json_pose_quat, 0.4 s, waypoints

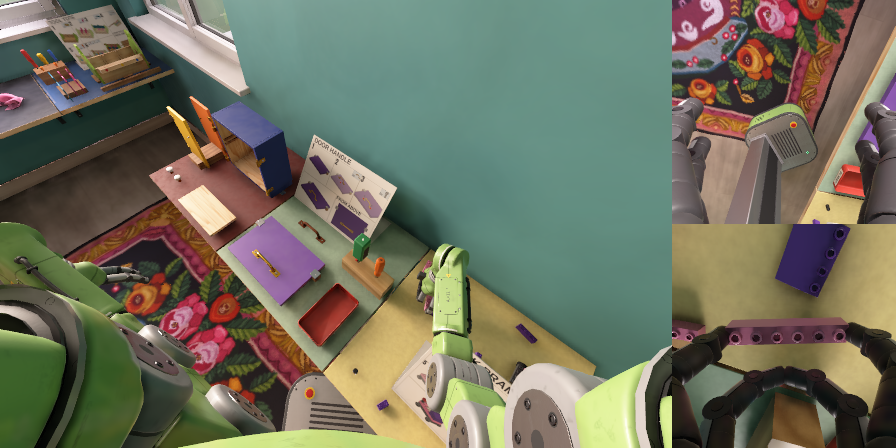R 444 -272 70, 1 0 -100, -97 26 -1, 88, tips 18 -49 146, 18 55 146, -18 5 139, -18 -5 140. L 269 551 328, 0 0 -100, 90 -44 0, 126, tips 18 74 147, 18 -74 147, -18 -74 147, -18 74 147. Base. Camera 104 7 955, 56 4 -82, 8 -100 0
{"right": {"position": [0.444, -0.272, 0.070], "rotation": [0.003, -0.609, 0.793, -0.001], "gripper": 0.088, "thumb": [0.018, -0.049, 0.146], "index": [0.018, 0.055, 0.146], "middle": [-0.018, 0.005, 0.139], "ring": [-0.018, -0.005, 0.140]}, "left": {"position": [0.269, 0.551, 0.328], "rotation": [0.001, 0.849, 0.529, -0.001], "gripper": 0.126, "thumb": [0.018, 0.074, 0.147], "index": [0.018, -0.074, 0.147], "middle": [-0.018, -0.074, 0.147], "ring": [-0.018, 0.074, 0.147]}, "base": [0.000, 0.000, 0.000]}

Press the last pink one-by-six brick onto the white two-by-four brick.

{"right": {"position": [0.332, -0.383, 0.084], "rotation": [0.002, -0.762, 0.648, 0.000], "gripper": 0.074, "thumb": [0.018, -0.005, 0.135], "index": [0.018, -0.009, 0.127], "middle": [-0.018, -0.021, 0.123], "ring": [-0.018, 0.021, 0.122]}, "left": {"rotation": [0.000, 0.849, 0.529, -0.001]}}
